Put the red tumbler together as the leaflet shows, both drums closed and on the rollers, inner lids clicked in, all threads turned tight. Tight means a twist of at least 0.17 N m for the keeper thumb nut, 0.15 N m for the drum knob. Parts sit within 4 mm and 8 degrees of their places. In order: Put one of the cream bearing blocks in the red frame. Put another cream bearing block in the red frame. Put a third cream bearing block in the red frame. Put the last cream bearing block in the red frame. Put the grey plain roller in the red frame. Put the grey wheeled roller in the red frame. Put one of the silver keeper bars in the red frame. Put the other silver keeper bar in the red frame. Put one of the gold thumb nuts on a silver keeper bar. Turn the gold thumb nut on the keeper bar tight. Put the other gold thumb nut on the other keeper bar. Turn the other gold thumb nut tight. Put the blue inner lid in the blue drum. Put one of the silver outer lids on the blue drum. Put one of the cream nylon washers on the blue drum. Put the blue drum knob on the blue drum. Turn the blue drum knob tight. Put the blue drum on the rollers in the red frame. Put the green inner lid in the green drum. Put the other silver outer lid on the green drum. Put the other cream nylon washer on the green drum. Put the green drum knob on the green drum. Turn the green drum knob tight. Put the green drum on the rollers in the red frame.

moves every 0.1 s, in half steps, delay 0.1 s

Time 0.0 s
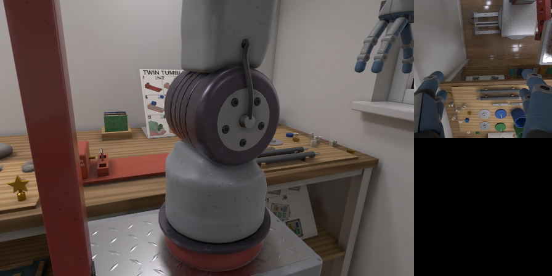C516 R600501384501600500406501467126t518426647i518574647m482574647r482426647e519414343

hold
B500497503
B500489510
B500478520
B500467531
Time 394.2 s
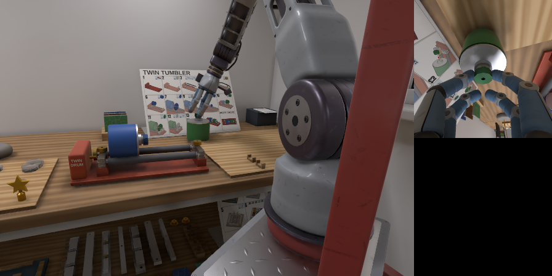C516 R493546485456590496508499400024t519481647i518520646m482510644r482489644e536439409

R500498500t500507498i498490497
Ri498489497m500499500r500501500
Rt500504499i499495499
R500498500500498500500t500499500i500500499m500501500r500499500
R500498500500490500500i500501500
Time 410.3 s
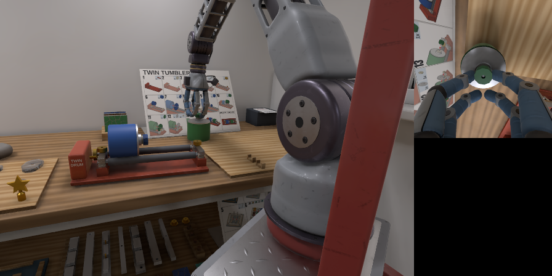C516 R492547482494600496552500415024t518481647i518521646m482510643r482490644e526440407

R501500499500484500500t500499499i500500499m500500499r500500499
R503500497500468500500i500500499m500501500r500499500
R506500494500446500500t500499500i500501500m500502500r500498500
R508500491500424500500t500497500i500503500m500503500r500497500
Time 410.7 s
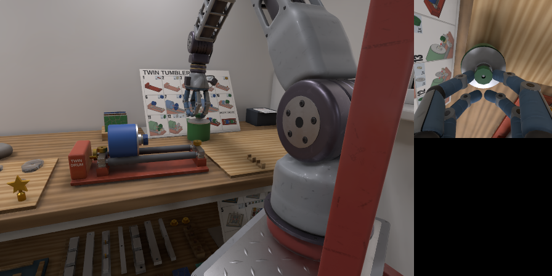C516 R493547482495600496562500422027t518480646i518522646m482509642r482490643e526440407

R511500491500406500500t500493500i500507500m500511502r500489502
R513500493499394501500t500492500i500507500m500513503r500487503
R516500496499388501500t500496500i500504500m500512503r500488503
R517500500500386500500i500500501m500508502r500492502
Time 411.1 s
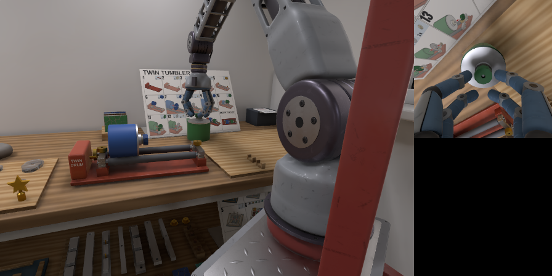C516 R495547480498600493597500478039t518473646i518528646m482518644r482481644e526440407

R516500504500386500500t500501500i500498500m500505501
R514500508500388500500m500503501
R513500510500388500500
R511498511500388500500i500499500r500499500
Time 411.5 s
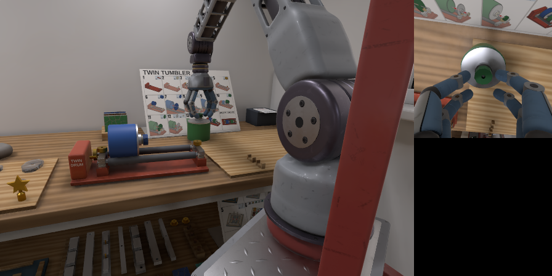C516 R499547481504600494581500558040t518473646i518528647m482526646r482474646e526440407

R509500514500388500500
R506500517500388500500
R500500517500386500500
R496498516500386500500
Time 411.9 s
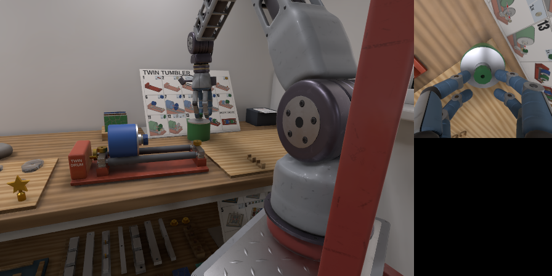C516 R501547484507600499511500599039t518473646i518527647m482527647r482473646e526440407

R495500514499388501500
R492500514499388501500
R489500511500388500500
R486500509500386500500
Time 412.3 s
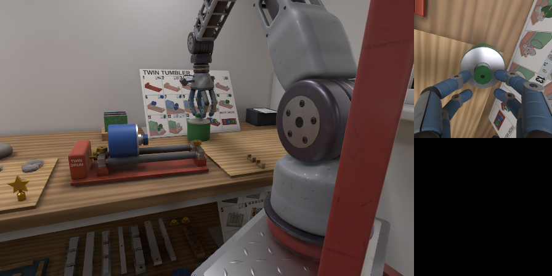C516 R499547487505600504432500574039t518473646i518527647m482527647r482473646e526440407

R486500506500386500500
R483500503500388500500
R484498499500388500500
R484500496499388501500
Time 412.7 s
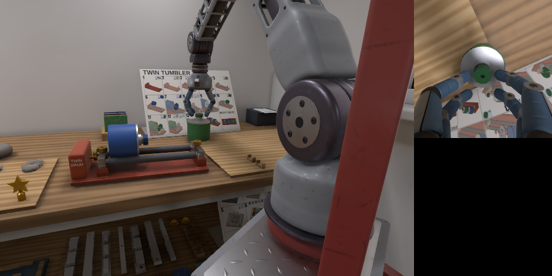C516 R496547489500600507400500498039t518473646i518527647m482527647r482473646e526440407

R486500492499386501500
R487500490500386500500
R490500487501388501500
R494500486499392501500
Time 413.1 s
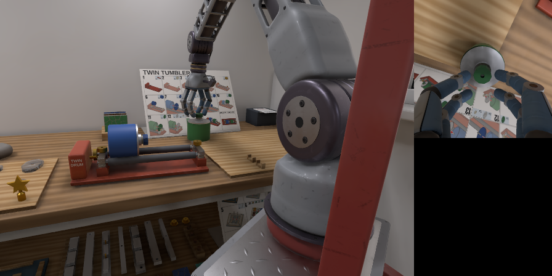C516 R493547487495600504435500424039t518473646i518527647m482527647r482473646e526440407

R497500486500408500500
R498500490500430500500
R500500494500462500500
R500500500500488500500
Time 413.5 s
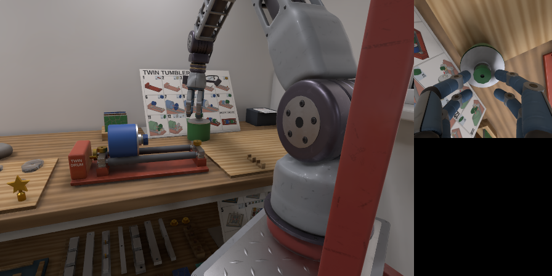C516 R492547484493600500498500400039t518473646i518527647m482527647r482473646e526440406

hold
hold
Rt500501500i500498500m500498500r500501500
Rt500505500i500495500m500495500r500505500
R500500500500502500500m500495500
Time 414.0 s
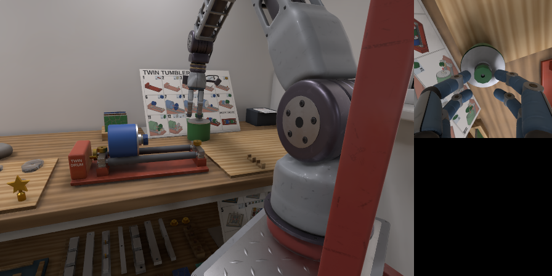C516 R492547484493600500503500400037t518473646i518526647m482526647r482473646e526440407

R500502500500504500500t500505500i500495500m500495500r500505500
R501502501500510500500t500505500i500495500m500495500r500505500
R500504503500520500500t500501500i500499500m500499500r500501500
R502504507500546500500t500508497i500488496m500488496r500512496
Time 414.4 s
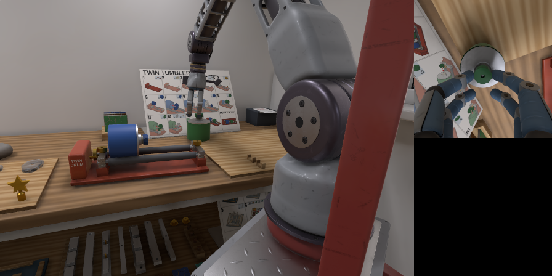C516 R492547485493600500497500400027t518479647i518521647m482520647r482480646e526440407

R502506510500574500500t500516494i500476490m500477490r500523491
R504504513500596500500t500521491i500469485m500471485r500529486
R509504514500608500500m500480489r500520490
R511504511500614500500t500521491i500471487m500485493r500515493
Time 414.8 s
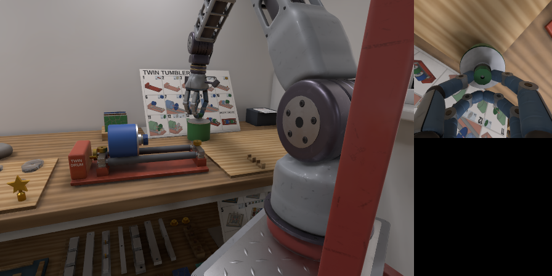C516 R493548487494600504442500418022t518481646i518519645m482505641r482494641e526440407

R514502508500614500500t500519493i500473489m500488495r500512495
R514502505500614500500t500518493i500475489m500489495r500511495
R517502503500614500500t501517494i500476491m500490496r500510496
R517504500500614500500t501514495i500479492m500493497r500507497
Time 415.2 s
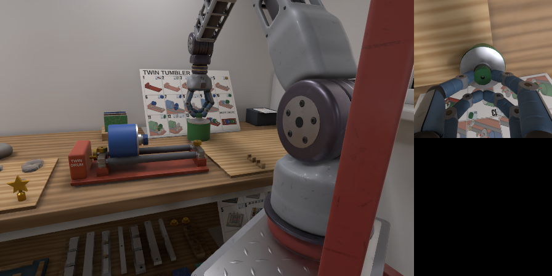C516 R496548489499600507401500490022t518481646i518519646m482505641r482494642e526440407

R516502496500616497500t501512496i500481494m500495498r500504498
R514502491500616497500t500510497i500484495m500498499r500502499
R513504490500614500500t500509497i500487496m500501500r500499500
R511504486500614500500t500508498i500489497m500502501r500498501
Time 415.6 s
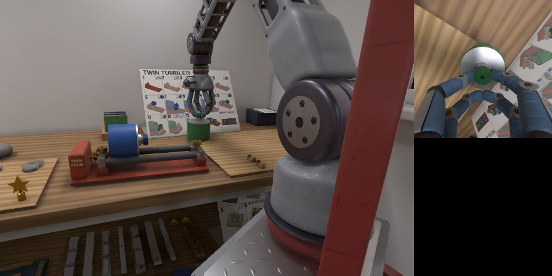C516 R499548488505600505427500569023t518481646i518519646m482506642r482493643e526440407

R507504484500616500500t500507498i500491497m500503501r500497501
R503504483501616499500m500503501
R500504483499614499500t500506498i500492498m500503501r500497501
R497504483499614499500r500498501
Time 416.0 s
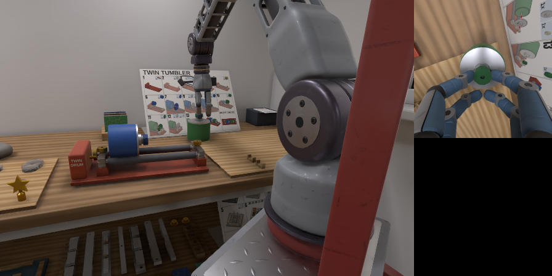C516 R501548484507600500505500600023t518480646i518520646m482509643r482490643e526440407

R496504484499614499500t500508498i500490497m500499500r500501500
R491504486500614500500t500509497i500488496m500496499r500504498
R489504489501616499500t500510497i500487496
R486502492499616499500t500509497m500498499r500502499
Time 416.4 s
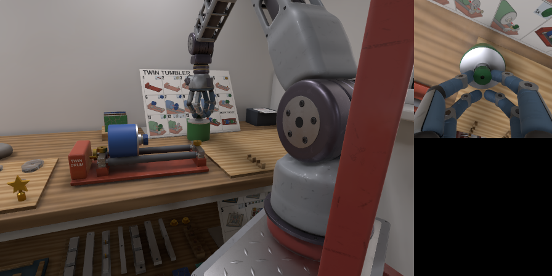C516 R499548481504600495578500562023t518480646i518519646m482508643r482491643e526440407

R483504495499614499500i500489497
R484504499500614500500t500508497i500490497m500502500r500498501
R484504502500616500500t501507498i500491498m500502501
R484502504500616500500
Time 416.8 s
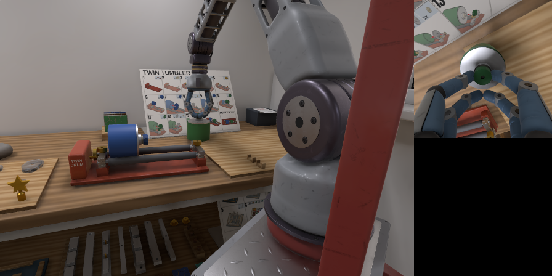C516 R495548480499600494598500481023t518480646i518519646m482508643r482491643e526440407

R487500507499610499500t501509497i500489497m500499500r500501500
R490500507500592500500t500509497i500488496
R493498507500570500500r500501500
R496498504500540500500t500508498i500490497m500501500r500499500
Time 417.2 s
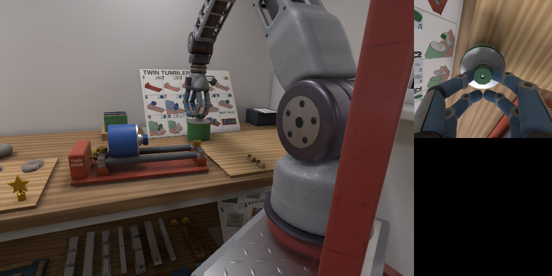C516 R493548482495600496559500420023t518481646i518520646m482508643r482491643e526440407

Rt500507498m500502501r500498501
Rt500506498i500491498m500503501r500497501
Ri500492498m500503501r500497501
Rt500504499i500495499
Rt500501500i500498500m500499500r500501500
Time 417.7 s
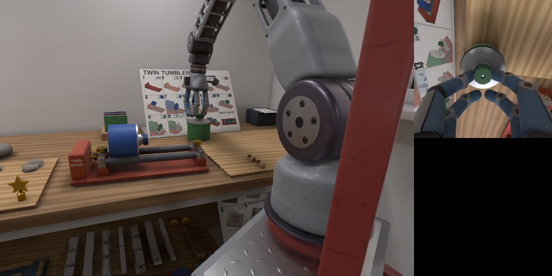C516 R492548482494600497550500413024t518480647i518520647m482510644r482489644e526440407

R500500500500496500500t500499500i500500499
R501500499500484500500m500499500r500501500
R503500497500468500500t500499500i500501500m500501500r500499500
R506498494499446501500t500499500i500501500m500502500r500498500
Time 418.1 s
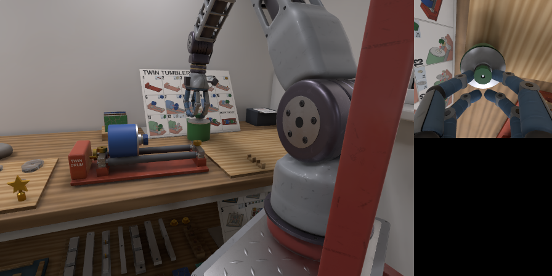C516 R493548482495600496557500418027t518479647i518521647m482509644r482490644e526440407

R508500491499426501500t500497500i500503500m500504500r500496500
R511500491500408500500t500493500i500506500m500511501r500490501
R514500494500396500500i500506500m500513502r500488502
R514500497500390500500t500497500i500503500m500512502r500489502
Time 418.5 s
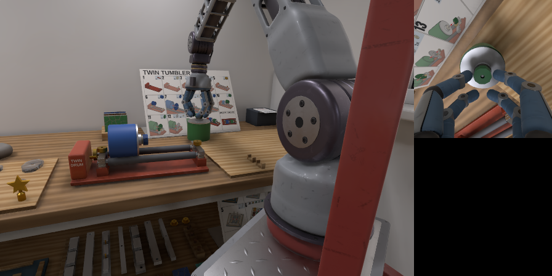C516 R495547480498600494593500464036t518474647i518526647m482516644r482483645e526440407

R517500500500388500500
R516498501500388500500m500504501r500496501
R516500507500390500500i500499500
R513500510499390501500
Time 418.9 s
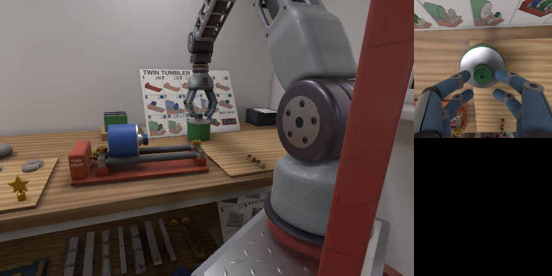C516 R498547480503600494589500545040t518472647i518528647m482526646r482475646e526440407

R510500513499388501500m500501500r500499500
R507500513500388500500
R506500514500390500500
R502498516500390500500
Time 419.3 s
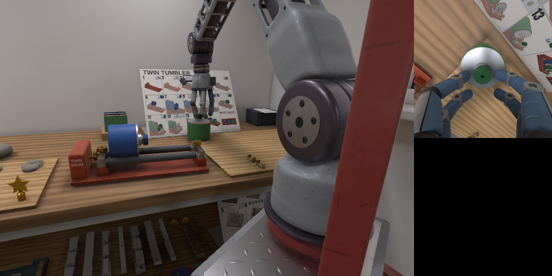C516 R501547483507600498527500596039t518472647i518527647m482527646r482474647e526440407

R499498516500390500500
R496500516500388500500
R492500514500388500500
R489500511499390501500
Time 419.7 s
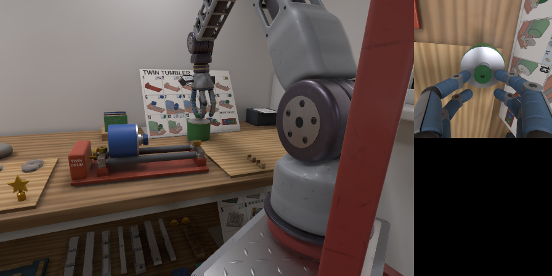C516 R500547487506600504447500585039t518472647i518527647m482527646r482473647e526440407

R487500510499390501500
R487500507500390500500
R486500503500388500500
R483500500500388500500
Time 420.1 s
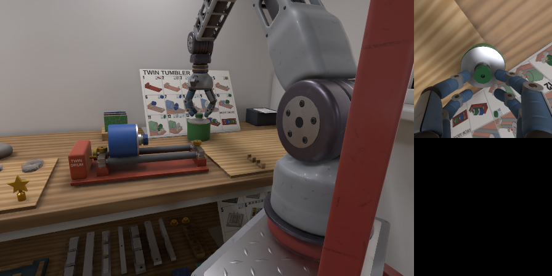C516 R497547489502600507402500518039t518472647i518527647m482527646r482473647e526440407

R484500499499390501500
R486500495499390501500
R489500492501392501500
R490500490501410501500
